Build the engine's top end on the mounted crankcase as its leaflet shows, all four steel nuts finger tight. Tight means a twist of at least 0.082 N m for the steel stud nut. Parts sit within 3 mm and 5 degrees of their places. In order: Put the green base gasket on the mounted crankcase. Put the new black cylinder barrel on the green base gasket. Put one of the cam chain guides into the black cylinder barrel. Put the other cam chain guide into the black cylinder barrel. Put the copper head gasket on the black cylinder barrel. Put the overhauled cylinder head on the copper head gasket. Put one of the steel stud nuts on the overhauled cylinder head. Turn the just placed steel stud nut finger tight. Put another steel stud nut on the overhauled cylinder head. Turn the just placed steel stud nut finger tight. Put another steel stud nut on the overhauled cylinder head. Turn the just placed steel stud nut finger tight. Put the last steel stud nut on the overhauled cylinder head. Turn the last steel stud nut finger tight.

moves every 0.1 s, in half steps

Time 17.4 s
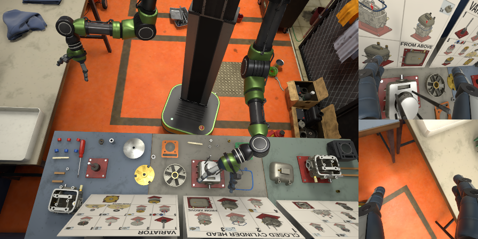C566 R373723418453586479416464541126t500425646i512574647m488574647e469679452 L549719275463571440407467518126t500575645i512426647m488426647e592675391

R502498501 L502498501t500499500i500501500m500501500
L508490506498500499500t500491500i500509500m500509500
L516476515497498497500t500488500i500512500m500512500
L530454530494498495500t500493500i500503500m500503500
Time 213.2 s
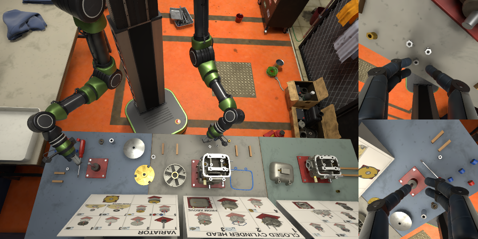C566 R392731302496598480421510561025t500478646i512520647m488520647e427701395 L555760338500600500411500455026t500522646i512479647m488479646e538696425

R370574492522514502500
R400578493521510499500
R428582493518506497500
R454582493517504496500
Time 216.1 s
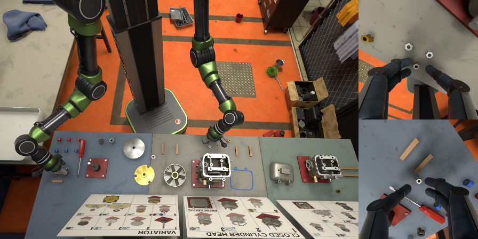C566 R371757299500600500426500567025t500478645i512520647m488520647e412697378 L556764337500600500410500456026t500522646i512479647m488479646e539696424

L502512501
L502512501
L502512501
L500510503
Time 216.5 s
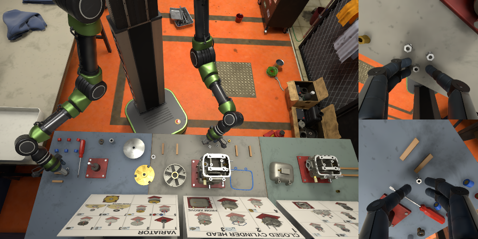C566 R371757299500600500426500567025t500478645i512520647m488520647e412697378 L556766337500600500410500456025t500522646i512479647m488479646e539696423

L500498503
hold
hold
hold
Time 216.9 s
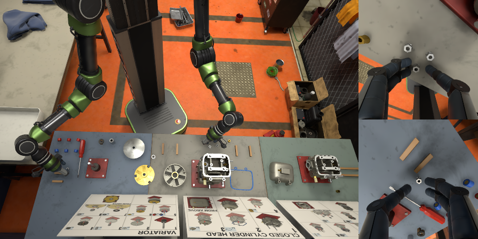C566 R371757299500600500426500567025t500478645i512520647m488520647e412697378 L556766337500600500410500456026t500522646i512479647m488479646e539696423

hold
hold
Lt500497500i500503500m500502500
Lt500495500i500505500m500505500
Lt500495500i500505500
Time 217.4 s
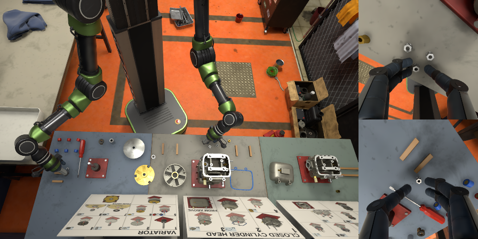C566 R371757299500600500426500567025t500478645i512520647m488520647e412697378 L556766337500600501410500456020t500519646i512482647m488482646e539696423

Lt500495500i500505500m500505500
Lt500495500i500505500m500505500
Lt500495500i500505500m500505500
Lt500495500i500506500m500505500
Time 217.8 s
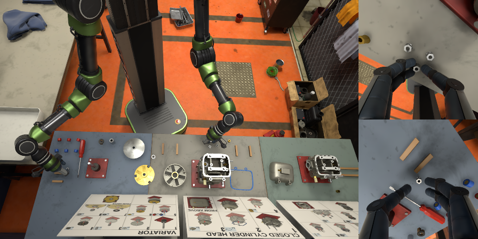C566 R371757299500600500426500567025t500478645i512520647m488520647e412697378 L556766337500600500410500456008t500513646i512488647m488487647e539696423

Lt500495500i500506500m500505500
Lt500495500i500506500m500505500
L500500503t500499500i500506500m500505500
Lt500497499i500502499m500502499
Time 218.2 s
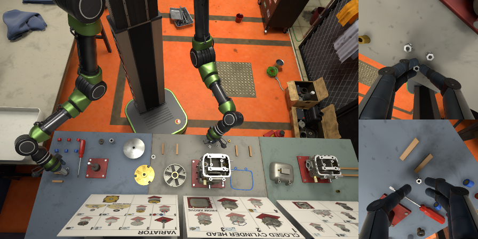C566 R371757299500600500426500567025t500478645i512520647m488520647e412697378 L556766337500600500410500456002t500511646i512493648m488491647e539696423

L500502503t500494497i500504498m500504498
Lt500491496i500505497m500504497
hold
Lt500492497i500506498m500506498
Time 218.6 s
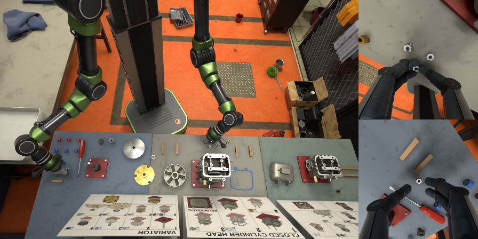C566 R371757299500600500426500567025t500478645i512520647m488520647e412697378 L556766337500600500410500456000t500509645i512493647m488491646e539696423

hold
Li500506498
L500502503
hold
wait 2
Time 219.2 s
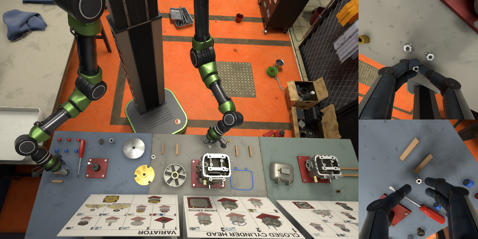C566 R371757299500600500426500567025t500478645i512520647m488520647e412697378 L556766337500600500410500456000t500509645i512493647m488491647e539696424

hold
L500492503
L500484503
L502476501
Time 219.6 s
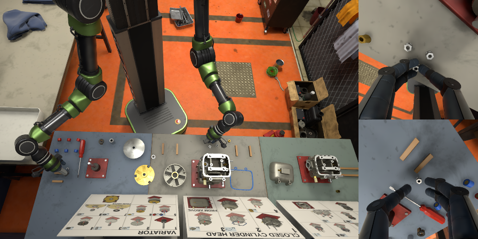C566 R371757299500600500426500567025t500478645i512520647m488520647e412697378 L556765337500600501410500456000t500509645i512493647m488491647e539696424

L502472501
L502474504
L500478503
L500486503
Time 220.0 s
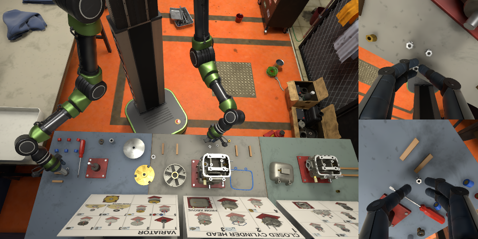C566 R371757299500600500426500567025t500478645i512520647m488520647e412697378 L556761338500600500410500456000t500509645i512493647m488491647e539696424

hold
hold
hold
L500484503497496500500
L500470503493492499500
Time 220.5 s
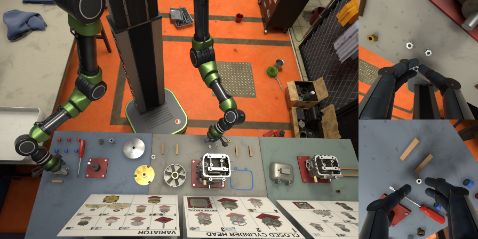C566 R371757299500600500426500567025t500478645i512520647m488520647e412697378 L556760337500600500410500456000t500509645i512493647m488491647e539696425

L502448504491486498500
L500430503488482498500
L500406500486474499500
L501390496483468499500
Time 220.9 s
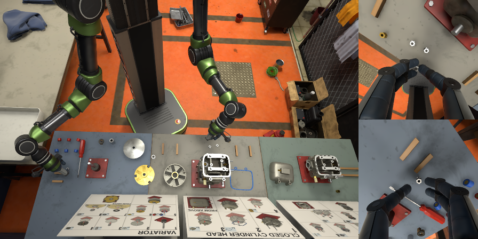C566 R371757299500600500426500567025t500478645i512520647m488520647e412697378 L556748337501600494415498447000t500509645i512493647m488491647e537698430

L502380488483462499500
L501378480485460503500
L502380473488458505500
L503384468491456505500
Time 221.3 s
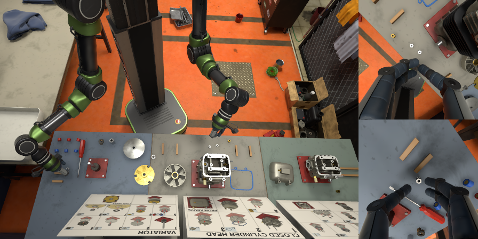C566 R371757299500600500426500567025t500478645i512520647m488520647e412697378 L556728334503599485430492429000t500509645i512493647m488491647e536698431

L504386464491456505500
L502390460493456505500
L501402452496456507500t500494498i500506497m500507497
L500416440502456507500
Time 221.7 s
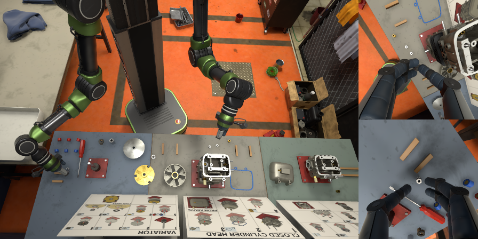C566 R371757299500600500426500567025t500478645i512520647m488520647e412697378 L557709326504598482452487413000t500509645i512493647m488491647e537696424

L500440428508456506500
L500460418515458507500
L500478412518462507500
L500488412519466508500
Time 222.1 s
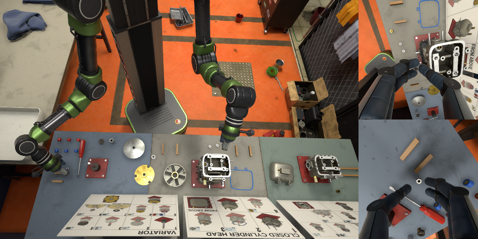C566 R371757299500600500426500567025t500478645i512520647m488520647e412697378 L557701313503600491476492403000t500509646i512493647m488492646e539689407

L500500428515472507500
L500510446512478505500
L500520472
L502522488502494501500
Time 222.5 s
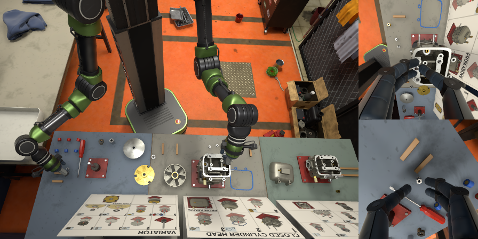C566 R371757299500600500426500567025t500478645i512520647m488520647e413697378 L557702301501600500490500401000t500509646i512493647m488492646e540682396

hold
hold
L500502503
hold
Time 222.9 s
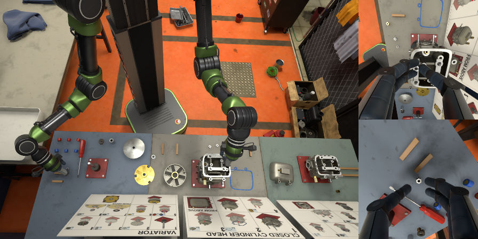C566 R371757299500600500426500567025t500478645i512520647m488520647e412697378 L557704301500600500491500400000t500509646i512493647m488492646e540682397

L500500503
hold
L502500504
L502502504
L502506504
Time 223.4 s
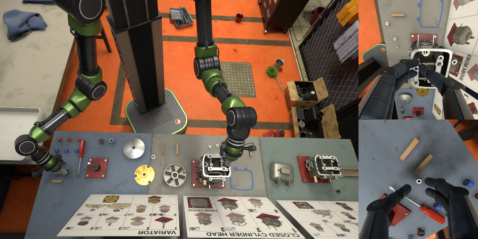C566 R371757299500600500426500567025t500478645i512520647m488520647e412697378 L557705301500600500491500400000t500509646i512493647m488492646e540682397

L502508504501500498500
L502510504
L501508506
L501508506
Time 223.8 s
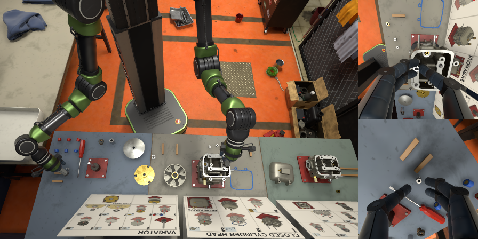C566 R371757299500600500426500567025t500478645i512520647m488520647e412697378 L557707301501600501491501400000t500509646i512493646m488492646e540682397

L500504503t500492497m500505498
hold
hold
L500502503500536500500
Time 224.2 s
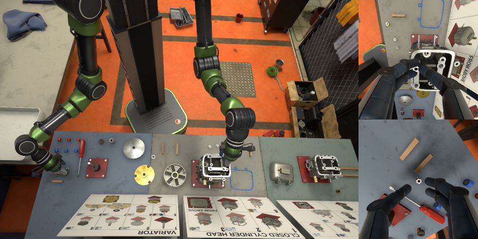C566 R371757299500600500426500567025t500478645i512520647m488520647e412697378 L557707301501600500490501401000t500509645i512493646m488492646e540682397

L501502506500574500500
L501502506502602501500
L501502506500610503500
L502502507500612503500
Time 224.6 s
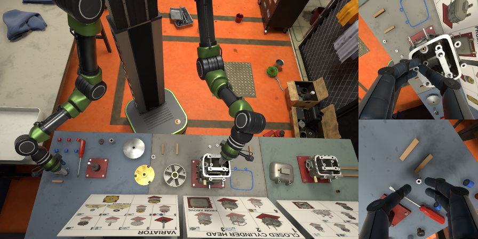C566 R371757299500600500426500567025t500478645i512520647m488520647e412697378 L556707302501600501438501422000t500509646i512494646m488492646e543680394

L502502507499612502500
L504502508499612502500
L504500508499606502500
L505498507500574503500
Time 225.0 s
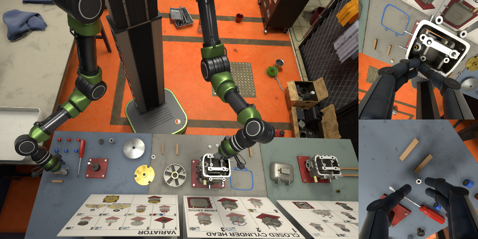C566 R371757299500600500426500567025t500478645i512520647m488520647e412697378 L556707302501600499403501475000t500509646i512494646m488493646e547673388

L506496505502540501500
hold
hold
hold
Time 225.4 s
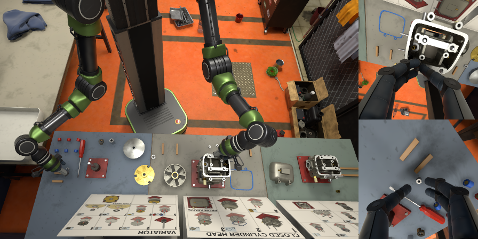C566 R371757299500600500426500567025t500478645i512520647m488520647e413697378 L556707302500600500401500485000t500510646i512494646m488493646e548670386

L502498504
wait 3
L500498503
hold
L502498504
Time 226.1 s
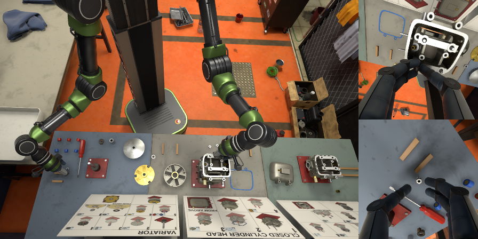C566 R371757299500600500426500567025t500478645i512520647m488520647e413697378 L556707302500600500401500485000t500509646i512494646m488492646e548670386

hold
L500498503
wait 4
Lt500493496i500504498m500504498
Lt500500498i500498499m500498499
Lt500508499i500491500m500492500
Lt500511500i500488500m500490500
